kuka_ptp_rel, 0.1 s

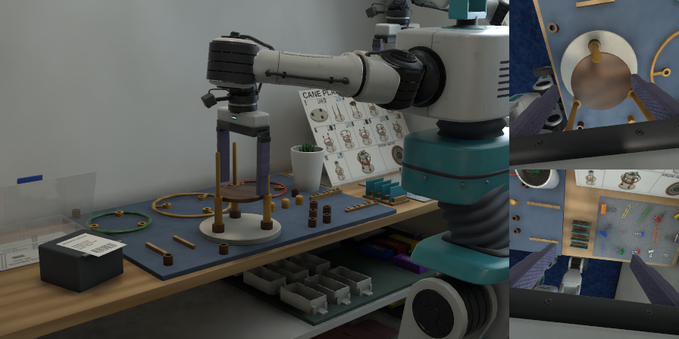R joints 117 46 -94 100 -69 102 -124, 436 -220 303, 0 0 -100, 0 -100 0, 128. L joints 111 69 -115 116 -86 82 -44, 399 327 133, 1 0 -100, 100 2 1, 124. Torso joints 389. Base. Camera -804 1261 552, 75 -61 -25, -63 -78 0

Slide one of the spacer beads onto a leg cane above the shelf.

R: PTP_REL {A1 -0.03, A2 0.00, A3 -0.01, A4 -0.05, A5 -0.02, A6 -0.01, A7 -0.05}
L: PTP_REL {A1 1.05, A2 2.98, A3 0.92, A4 4.49, A5 0.07, A6 1.85, A7 -0.72}
